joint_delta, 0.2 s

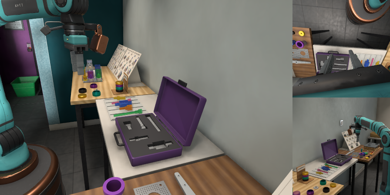R joints 64 -2 88 0 95 -59, 303 -509 302, -1 0 -100, 10 99 0, 48. Camera 43 -1137 452, 65 67 -37, 72 -69 4

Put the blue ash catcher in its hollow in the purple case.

R425500549504449606500
